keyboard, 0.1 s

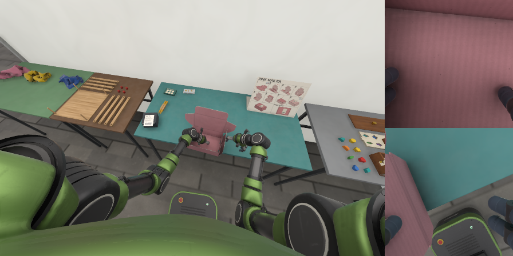R 288 804 367, 0 98 18, 84 9 -53, 91, tips 0 -59 142, 12 50 147, -12 50 147. L 64 929 454, 6 95 31, 96 2 -28, 108, tips 0 62 145, 12 -61 147, -12 -64 145. Base. Camera 1748, 0 85 53, 100 0 0

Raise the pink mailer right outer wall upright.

R> a2 r1 w2 z11 L> x2
